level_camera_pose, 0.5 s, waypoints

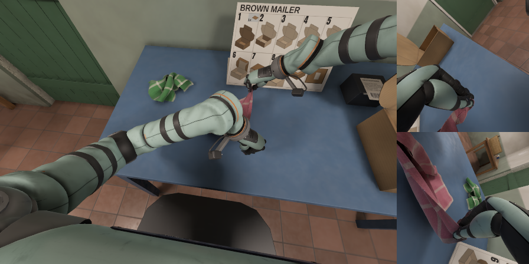R 181 439 418, 4 95 30, -99 0 14, 0, tips 11 35 106, 17 43 106, 2 42 107. L 135 453 187, 1 100 8, -99 0 15, 0, tips 11 -34 105, 18 -39 105, 3 -41 107. Base. Head 9 54. Camera 562, -2 87 49, 100 2 0
R545610354504595530401500514000t500500500i500500500m500500500 L534613297501600508401500515000t500500500i500500500m500500500 B500500500 E500500

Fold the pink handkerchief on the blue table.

R555614353504595529401500514000t503517495i499490496m501493497 L543617295502600508401500515000t503485495i499507498m501507497
